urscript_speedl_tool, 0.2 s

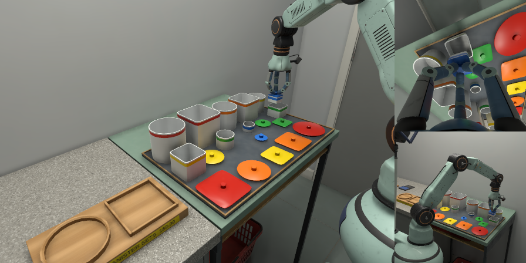R 323 355 1001, 1 100 1, -15 2 -99, 10, tips 0 -13 146, 11 6 146, -12 7 146. Base. Camera 1393, -1 48 88, 100 3 0

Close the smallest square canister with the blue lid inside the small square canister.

speedl(in_tool([0.012, -0.019, 0.021, 0.00, 0.00, 0.00]), a=5)
rq_move(255)
set_thumb([0.000, 0.000, 0.000])
set_index([0.000, 0.000, 0.000])
set_middle([0.000, 0.000, 0.000])
set_base([0.000, 0.000, 0.00])
